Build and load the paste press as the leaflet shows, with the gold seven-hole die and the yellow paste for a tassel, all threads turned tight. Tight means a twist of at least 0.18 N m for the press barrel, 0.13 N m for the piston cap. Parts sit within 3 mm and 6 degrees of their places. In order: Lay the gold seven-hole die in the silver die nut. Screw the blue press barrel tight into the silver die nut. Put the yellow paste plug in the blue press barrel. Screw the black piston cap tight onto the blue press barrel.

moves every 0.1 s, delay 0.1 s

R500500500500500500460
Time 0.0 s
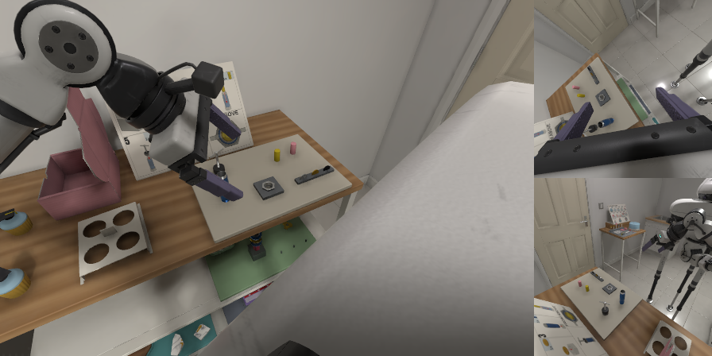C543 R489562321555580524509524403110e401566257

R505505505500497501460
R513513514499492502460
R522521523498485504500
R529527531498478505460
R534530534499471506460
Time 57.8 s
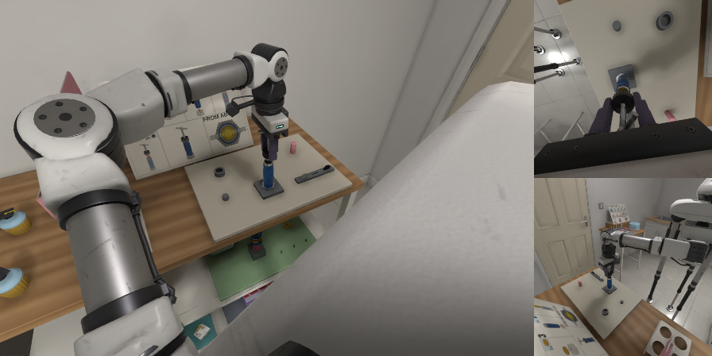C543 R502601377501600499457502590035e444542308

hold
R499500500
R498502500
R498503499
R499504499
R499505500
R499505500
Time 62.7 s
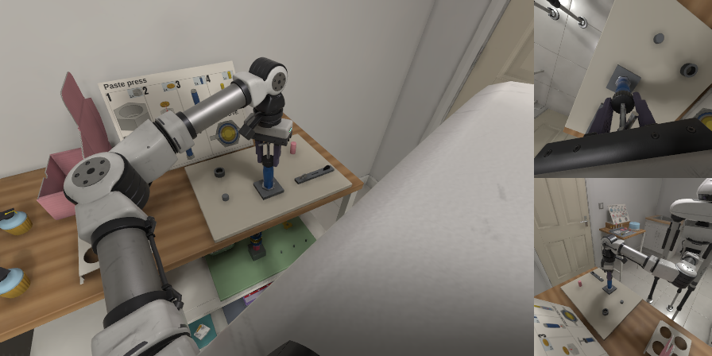C543 R501608377501600499414501551035e440568314

hold
R500503500500502499500
hold
R500500500500500500500
hold
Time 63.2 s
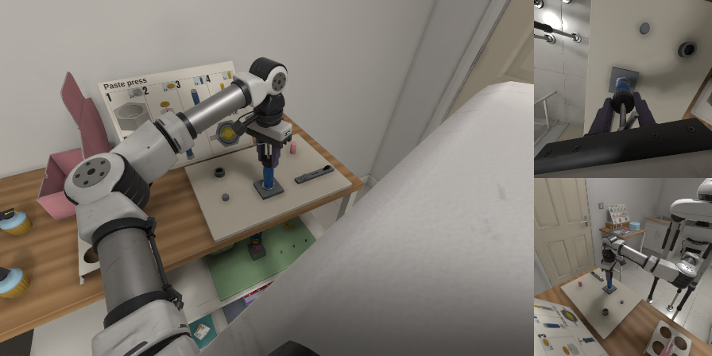C543 R501608377501600500421501561035e440568314

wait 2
R500502500500499500532
R500503500500499499500
R500504500500496499500
R500503500499489499500
R500500500499471500500
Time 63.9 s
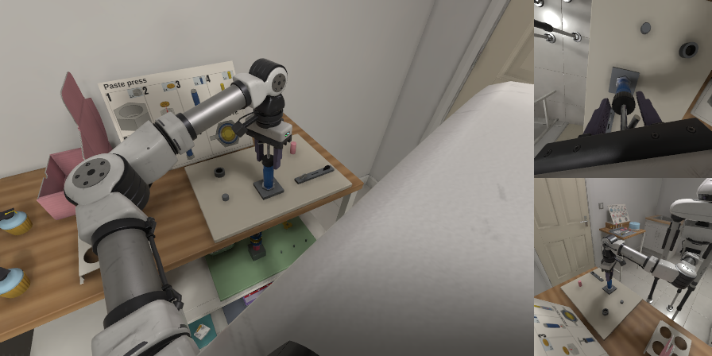C543 R502609377501600500419501559053e440568314

R500499500500452500500
R500500500500441500500
R500500500499439500500
R500500500499439499500
R501500500500440499500
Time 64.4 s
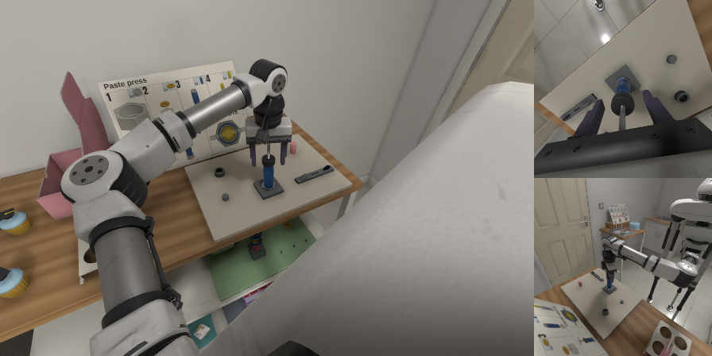C543 R502609377501600499404501471067e440566313

R500500500500440500500e499499499
R500499500499439500500
R500500500499439500500
R500500500499439500500
R500500500500439500500
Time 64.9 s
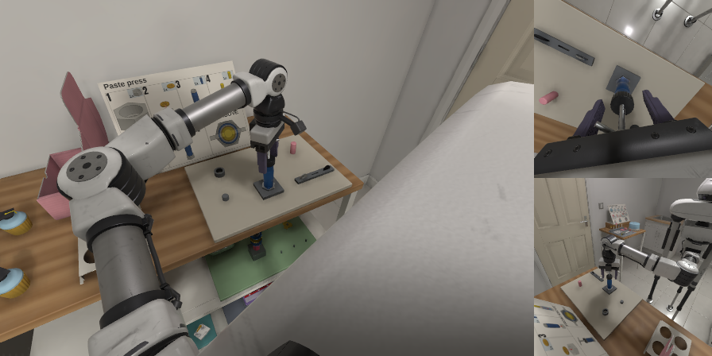C543 R502609377501600499471500404067e440564313

R500500500500439499500
R500500500500440499500
R499500500499440500500
R500499500499439500500
R500499500500439500500
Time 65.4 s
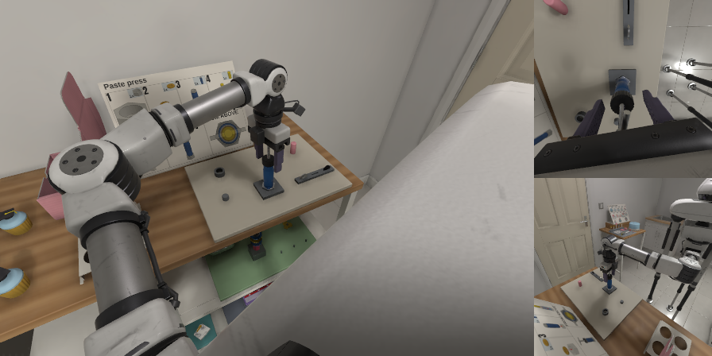C543 R502609377501600499572498430067e440560312

R500500500500439500500
R500500500500440500500
R500500500499440499500
R500500500500439499500
R499500501500439500500
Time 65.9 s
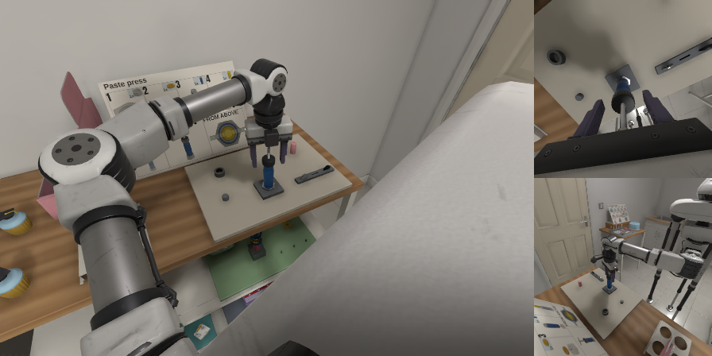C543 R502608376502600499595499531067e440555311

R499499500499439500500
R500499500499439500500e502492498
R500500500500439500500
R500500500500440500500
R500499500500444499500
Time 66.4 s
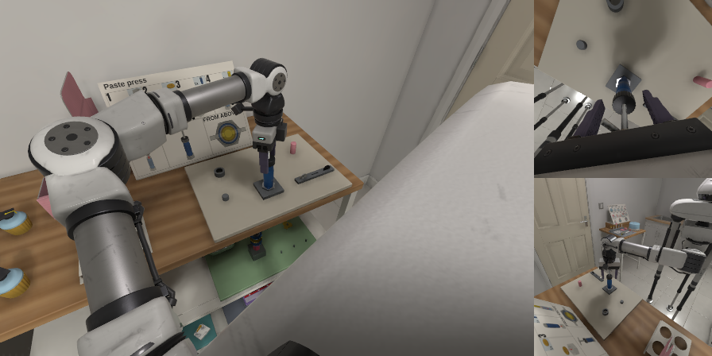C543 R502608377501600499515501599067e441550310

R500499500500464499500
R500500500499485500500
hold
hold
R500500500500501500460
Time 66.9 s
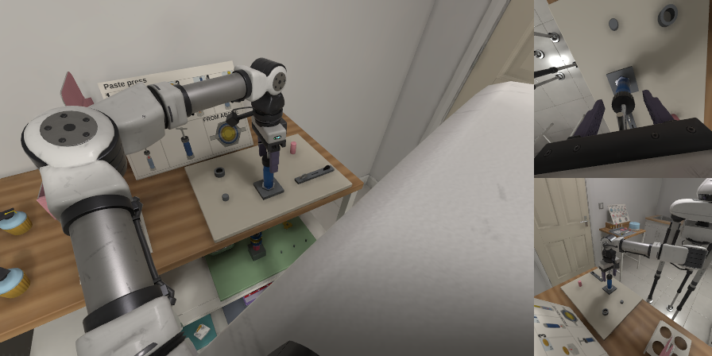C543 R502608377501600499461502592067e442547309

R500500500500501500460
R500500500500500500460
hold
R500500500500500500460
R500500500500500500460
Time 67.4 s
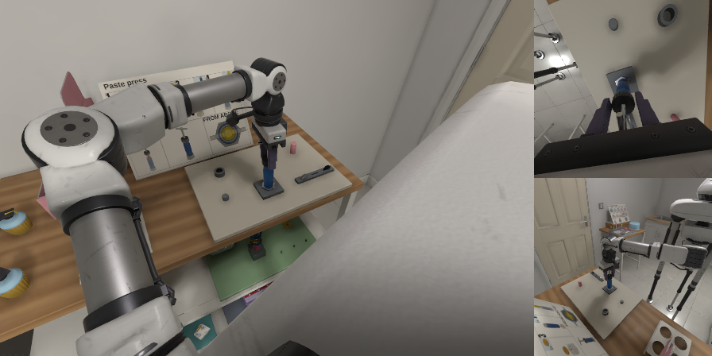C543 R502608377501600499462502592036e442547309

R500500500500500500490
R500500500500500500490
R500500500500504500490
R500501500501523500500
R500501500501544500500
R500501500501555500500
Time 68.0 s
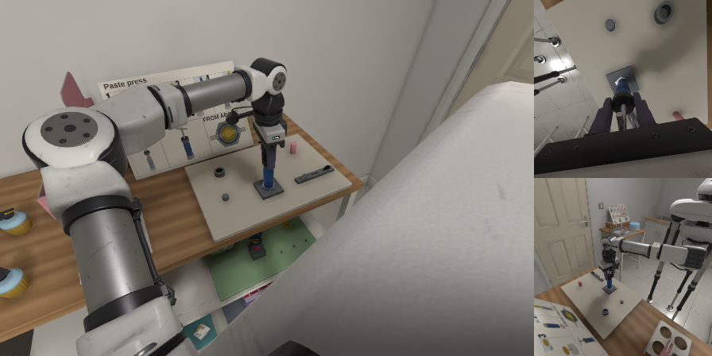C543 R502608377501600499482501598035e442548309

R500501500500557500500
R500501500500557500500
R500501500500558500500
R501501499501558500500
R501501499501557500500
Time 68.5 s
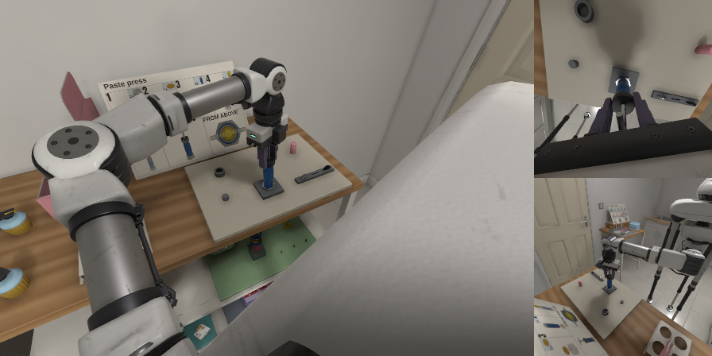C543 R502608377501600499568500573035e441553311

R500501499500557500500
R500501500500557500500
R500502500500557500500
R501502500500557500500
R501502500500558500500
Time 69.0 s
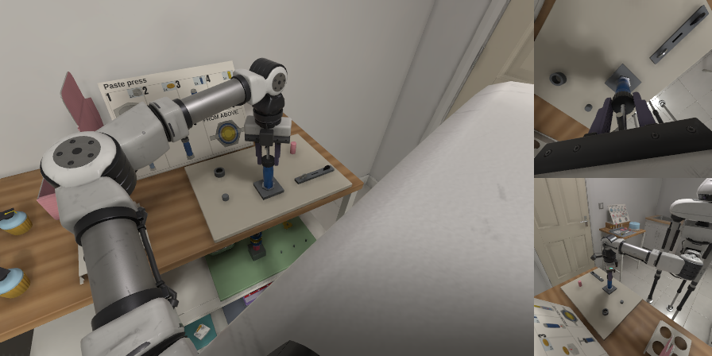C543 R502608377501600499598499480035e440557312

R500502500500558500500e500511503
R500502499500557500500
R500502499500557500500
R500502500500557500500
R500502500499558500500
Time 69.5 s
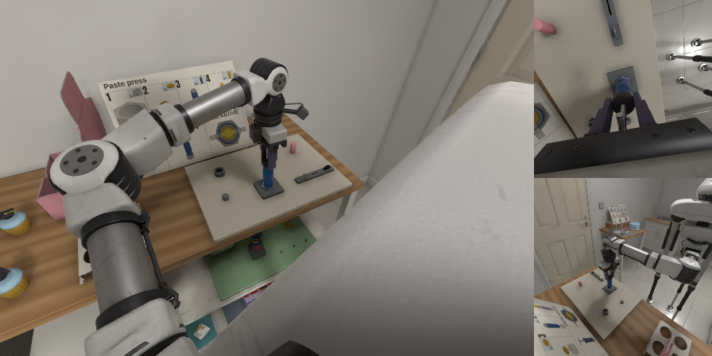C543 R502608377501600500533500405035e440562312

R500502500499558500500
R500502499500557500500
R500502499500557500500
R500502500500557500500
R500502500500557500500
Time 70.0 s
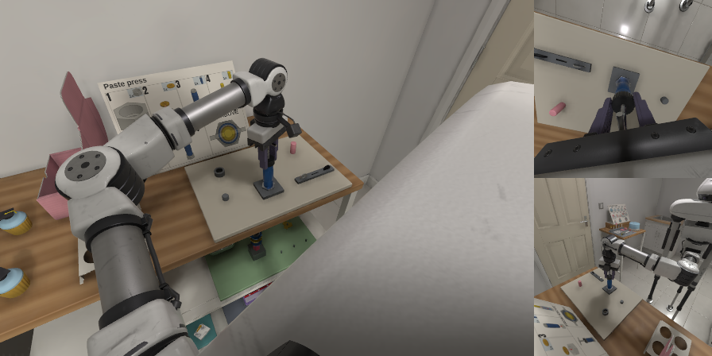C543 R502608377502600500435501424035e439565313

R501502500500557500500e501508502
R501502500500558500500
R501502500500558500500
R500502500500557500500
R500502500500553500500
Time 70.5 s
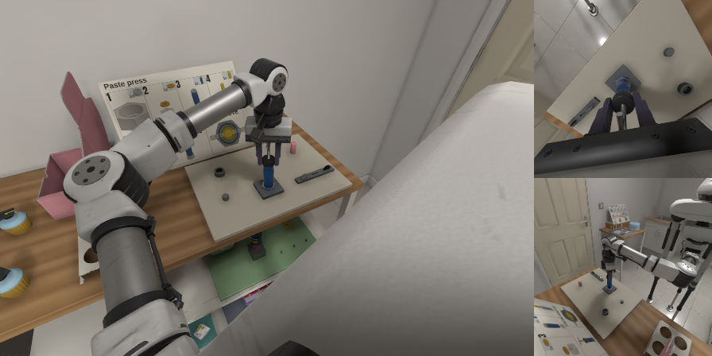C543 R502608377501600499404501527035e440567314

R501501500500535499500
hold
hold
R501501499500500500500
hold
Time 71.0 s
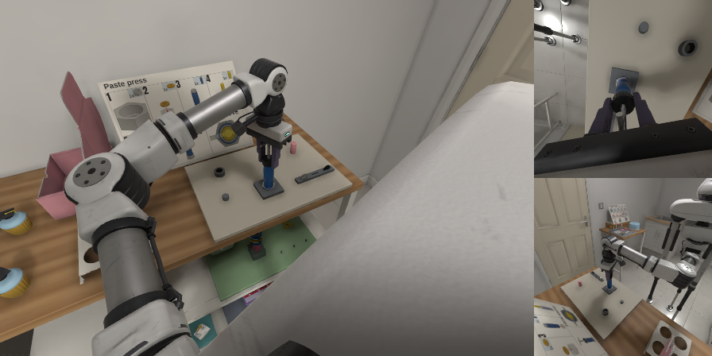C543 R502608377501600499422501563035e440568314

hold
R500501500499499499532
hold
R501501500499496499500
R501501500500489500500
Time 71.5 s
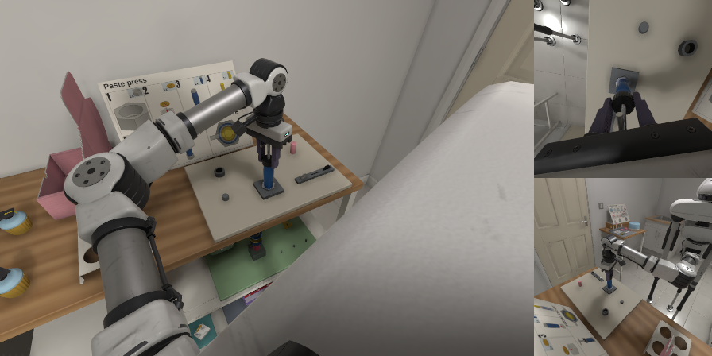C543 R501608377501600499422501563035e440568314

R500501500500470500500
R499500500500451500500
R499500500499441499500e500499500
R500500500499440499500
R500500500499439500500
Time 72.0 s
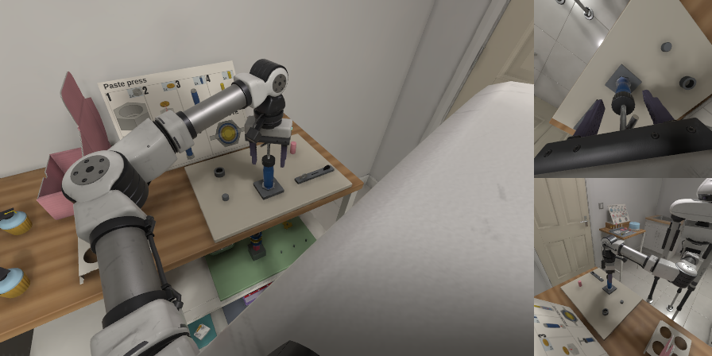C543 R502608377501600499400501506067e440567314

R500500500500439500500
R501500500500439500500
R500500500500440500500
R500500500499440500500e500496499
R500500500500439499500
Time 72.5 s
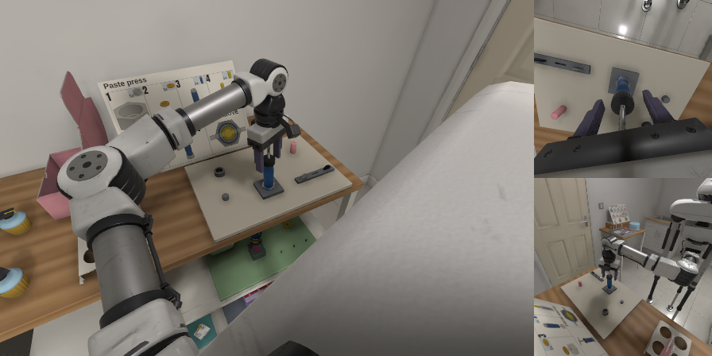C543 R502608377501600499458500409067e440564313

R500500500500439499500
R500500500500439500500
R500500500499439500500
R500500500499440500500
R500500500500440499500e500497500
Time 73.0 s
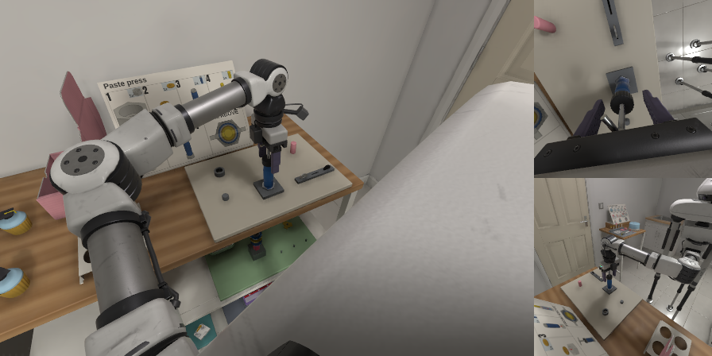C543 R502609377501600499553499415067e440561312

R500499500500439500500
R499500500500439500500
R499500500500439500500
R500500500500439499500
R500499500499440499500
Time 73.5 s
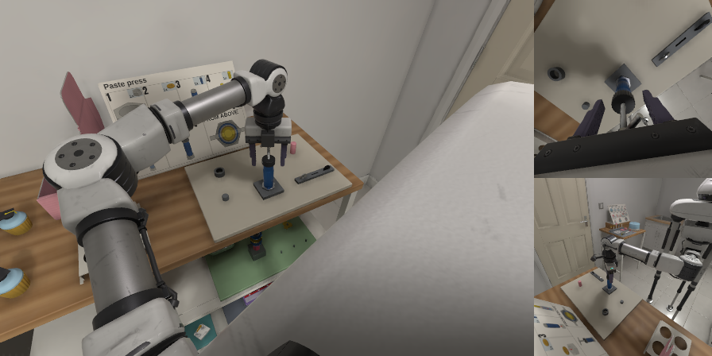C543 R502609377501600499600499508067e440558312

R500500500499440500500
R500500500499439500500
R500500500500439500500
R499499501500439500500
R499500500500440500500
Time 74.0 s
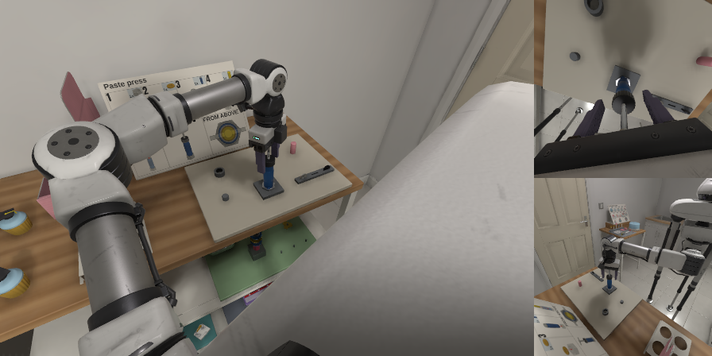C543 R502609377501600499538500592067e441552310

R500500500500444499500
R500500500500464499500
R500500500499485500500
hold
hold
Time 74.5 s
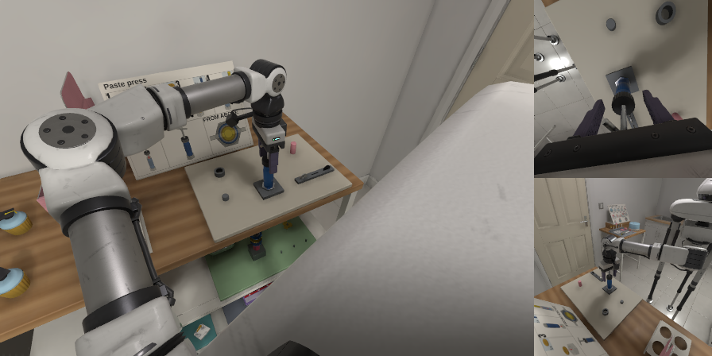C543 R502609377502600499464501593067e442547309

R500499500500501500460
R500499500500501500460
R500500500500500500460
hold
R500500500500500500460
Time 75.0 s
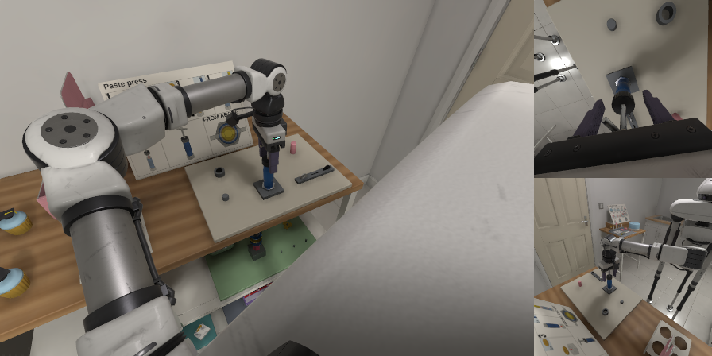C543 R502609377501600499464502593063e442547309

R500500500500500500460
R500500500500500500464
hold
R500500500500504500500
R500500500501523500500
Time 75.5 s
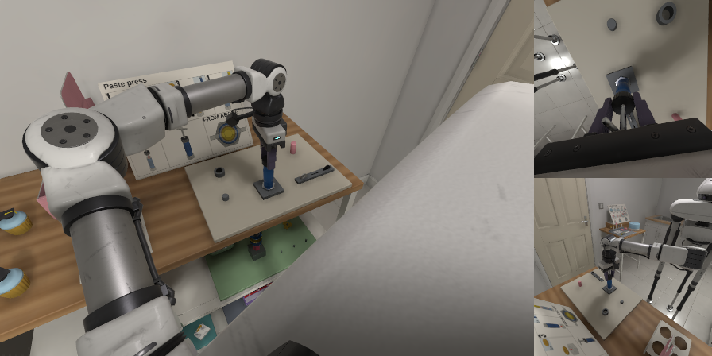C543 R502609377501600499464502593035e442547309

R500500500501544500500
R500500500500555500500
R500501500500556500500
R501501500501557500500
R501501499501557500500e497514503
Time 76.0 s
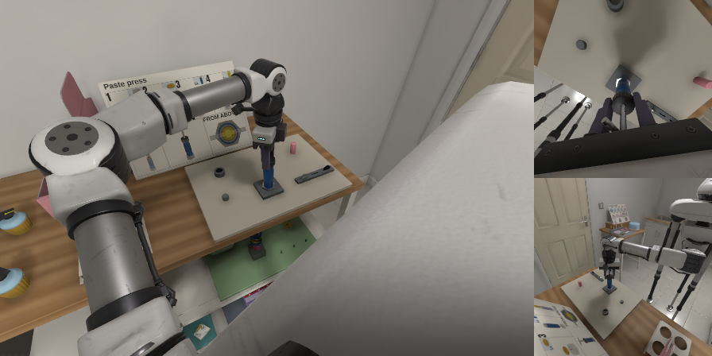C543 R502609377501600499544500590035e441552310

R501501499500557500500
R500501500500557500500
R500501500500557500500
R500501500500557500500
R500501499500557500500
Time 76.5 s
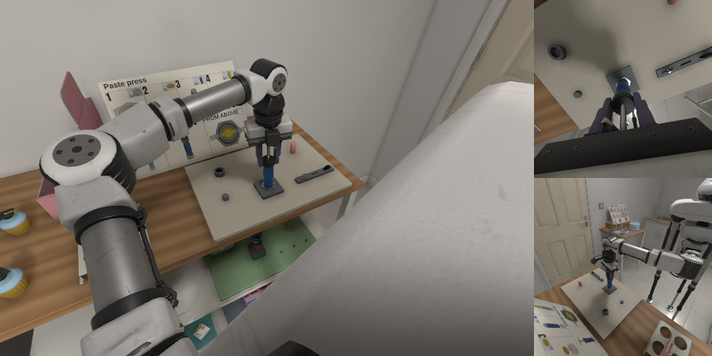C543 R502608377501600499598499519035e440557311

R500501499500557500500
R500501499500557500500
R501501500500557500500
R501501500500558500500
R500501500500558500500
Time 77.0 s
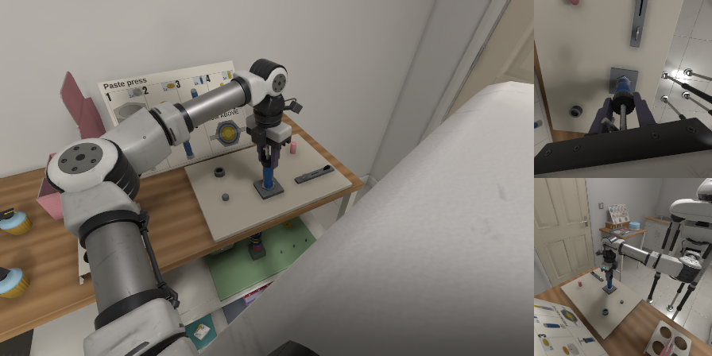C543 R502608377501600500567499426035e440561312

R500501499500557500500
R500501499500557500500
R500501500499557500500
R500501500499557500500e501511503
R501501500500557500500
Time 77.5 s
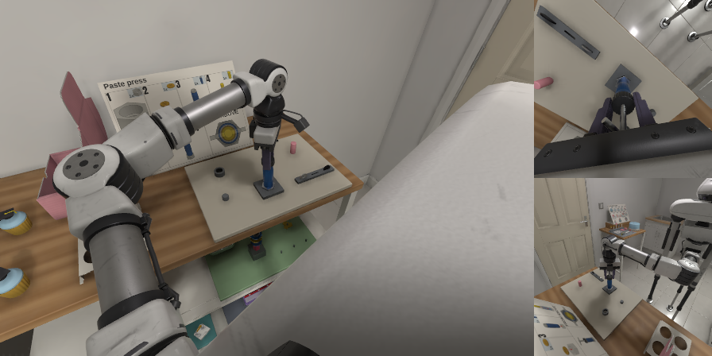C543 R502609377501600500470500404035e439564313

R501501499500557500500
R500501499500557500500
R500501500500557500500
R500501500500557500500
R500501500501557500500
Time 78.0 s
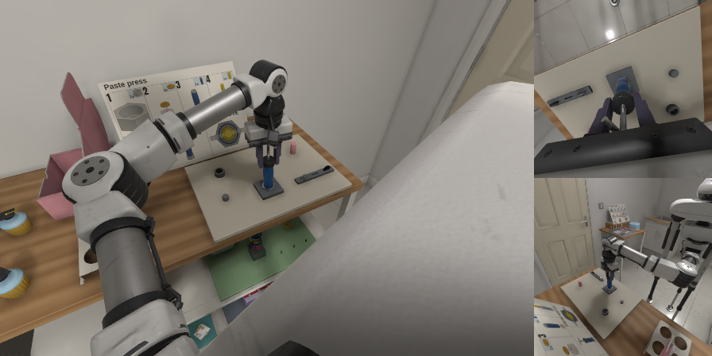C543 R502609377501600499401501486035e440568314

R500501500501557500500
R501501500500554500500
R501501500500535500500
hold
R501501500500502499500
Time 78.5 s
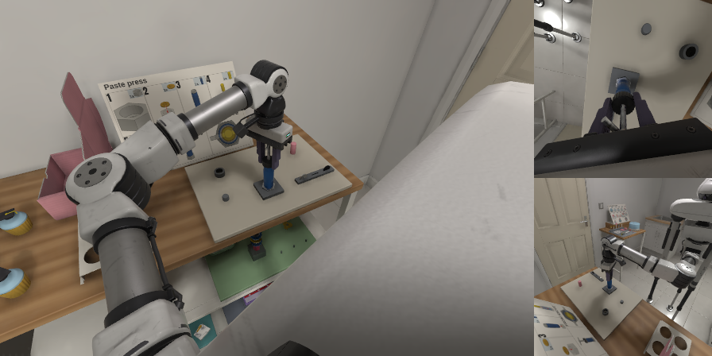C543 R502609377500600499421501562035e440568314

hold
R501501500500500499532
hold
R501501500500498499500
R500501500500495499500
R499500500500489499500
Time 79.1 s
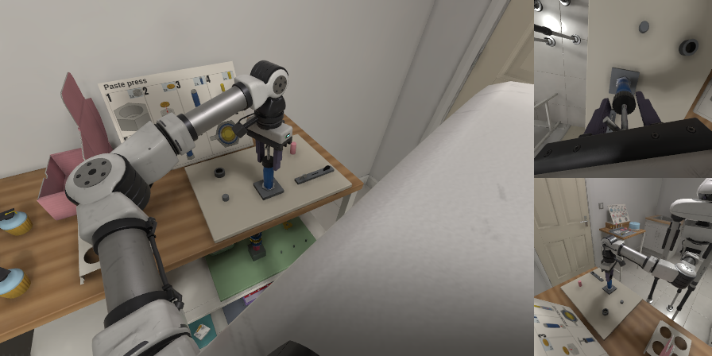C543 R502609377501600499422501563052e440568314

R500500500499471500500
R500500500499451500500e501499500
R500500500500441500500
R499500500500439500500
R500499500499439500500
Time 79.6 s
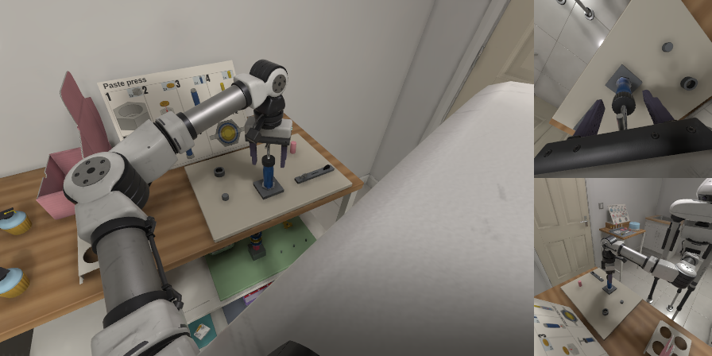C543 R502609377501600499400501506067e440567314

R500500500499439499500
R500500500500440499500e498499499
R500500500500440500500
R500500500499439500500
R500500500499439500500
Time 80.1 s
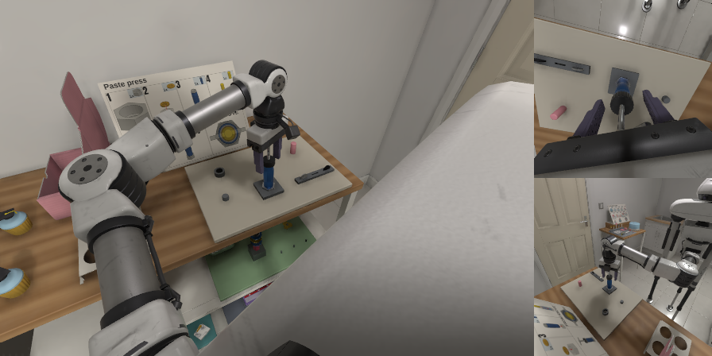C543 R502609377502600499449500414067e440566313

R500500500500439500500
R500500500500439500500
R500500500500439500500
R500500501500443500500
R500500500500464500500
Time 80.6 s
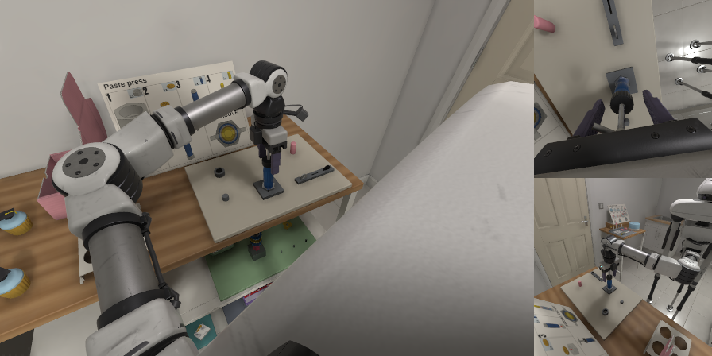C543 R502609377501600499554499416067e440562313

R500500500500486499500
hold
R500500500500500500500
hold
R500500500500500500460
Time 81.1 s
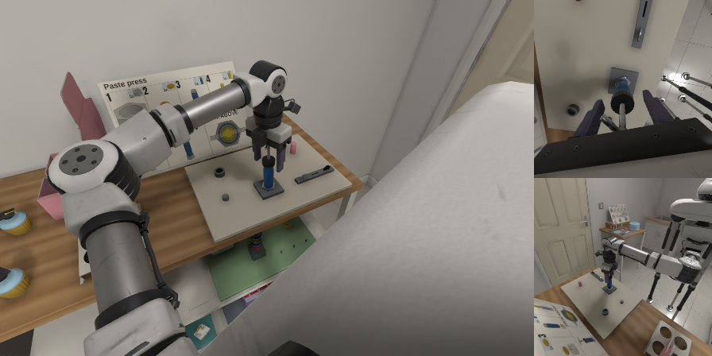C543 R502609377502600499578498437067e440561312

R500500500500500500460
R500500500500500500460
hold
R500500500500500500460
R500500500500500500460
R500500500500500500464
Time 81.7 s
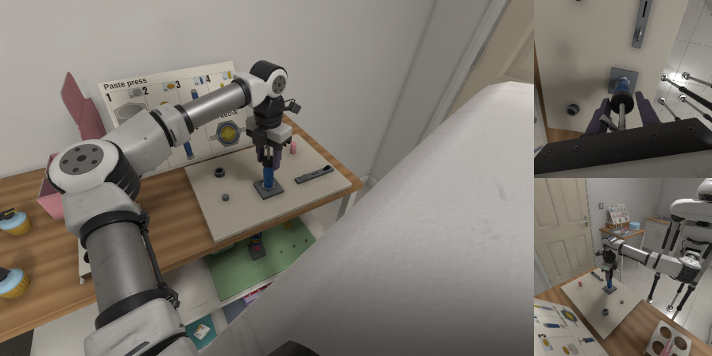C543 R502609377501600499578498437036e440561312

hold
R500500500500504500500
R500500500500520500500
R500500500500537500500
R500500500500547500500
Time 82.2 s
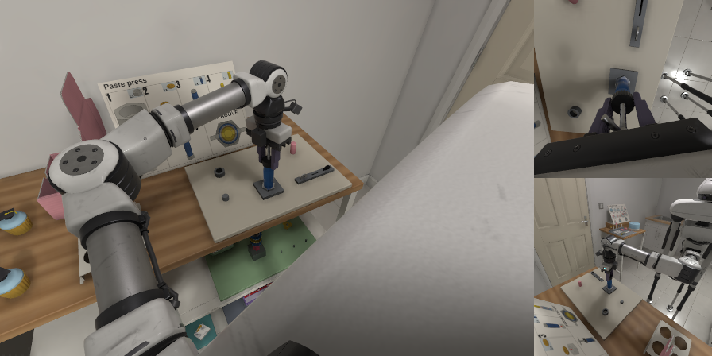C543 R502609377502600499570498429035e439561312

R500500500500548500500
R500500500501544500500
R501500500501538500500
R501500500500530500500
R501500500500524500500e500506501
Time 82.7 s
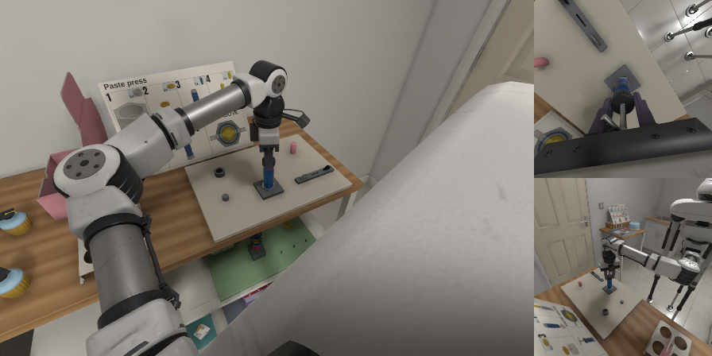C543 R502609377501600499493499400035e440564313

R500500500500521500500
R500500500500520500500
R500500500500520500500
R500500500500520499500
R500500500500520499500
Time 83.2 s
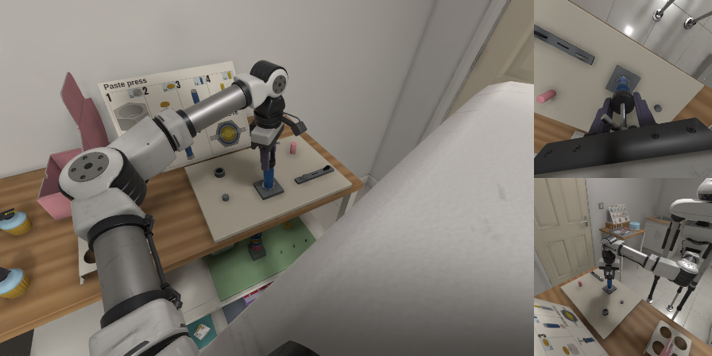C543 R502609377501600499460499408035e440565313

R501500500501520500500
R501500500501520500500
R501500500500520500500
R500500500500515499500
R500500500500510499500
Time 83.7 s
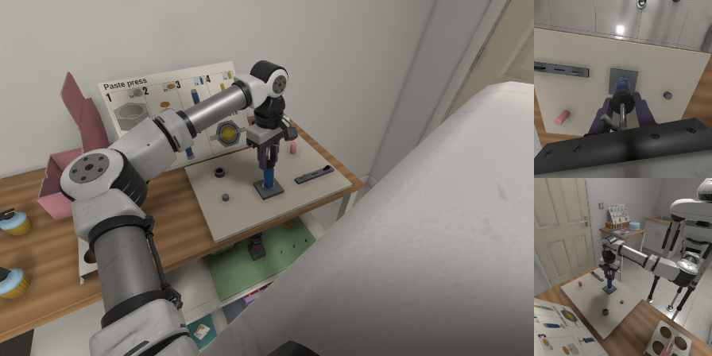C543 R502609377501600499430500428035e440566314

R500500500500499500500
hold
hold
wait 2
R500500500500500500525
hold
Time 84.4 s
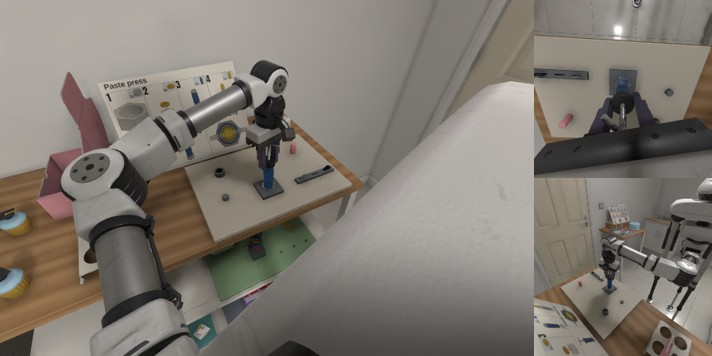C543 R502609377501600499428500431035e440566314

hold
hold
hold
hold
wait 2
R500486500
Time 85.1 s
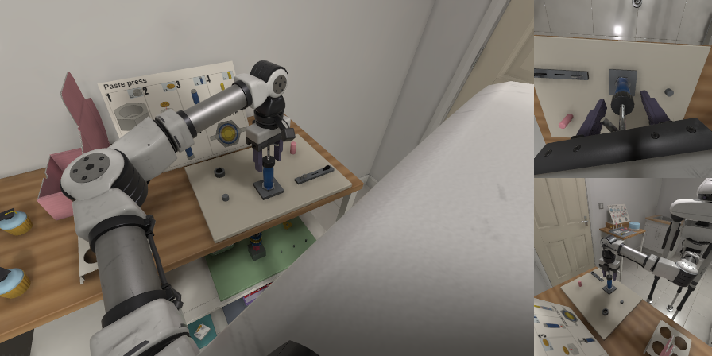C543 R502609377501600499427500431060e440566314

R500470500e504478498
R501457500e507465496
R501453500501498500500e507465494
R500455501507490498500e500474492
R500460503513480497500e491479486
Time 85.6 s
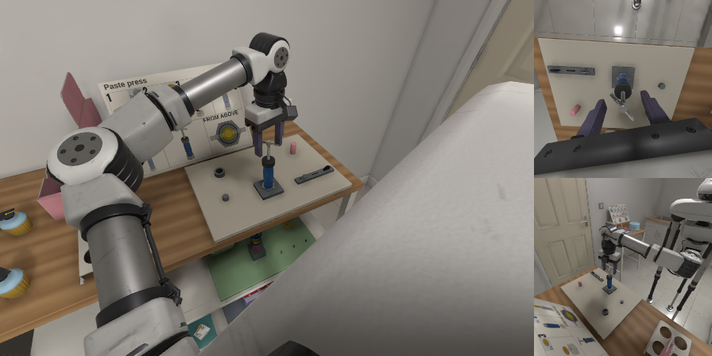C543 R502594377500600499428500431060e442554312

R500467503518472494500e483488483
R501473502521467491500e479492481
R501477501522465487500e475494477
R500479498522466485500e474494475
R499486491521468482500
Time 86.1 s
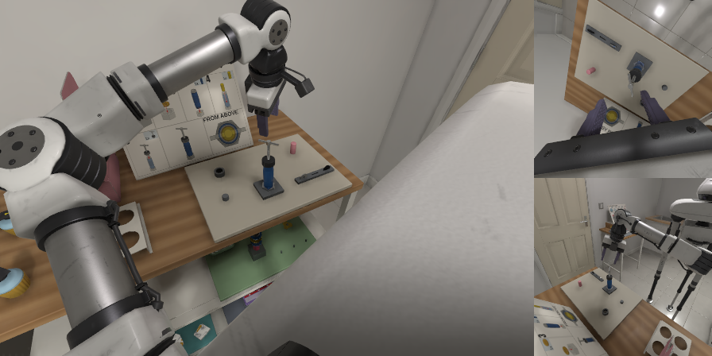C543 R502577378505595532472532410060e434547303

R499493486520472481500
R499498485515479484500
R500499488510486489500
R500500493505493494500
hold
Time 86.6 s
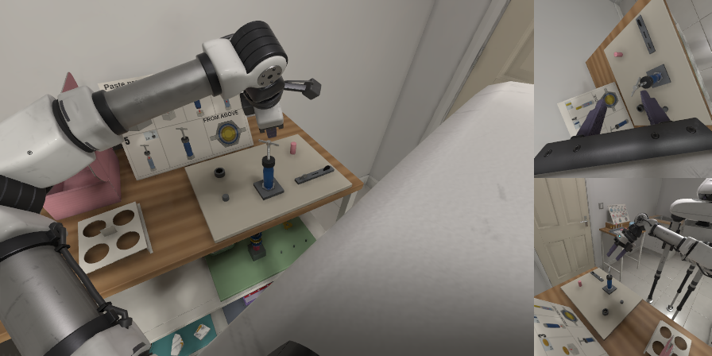C543 R501573372507578562524560423060e422548291

hold
R500500500499500500500
hold
hold
hold
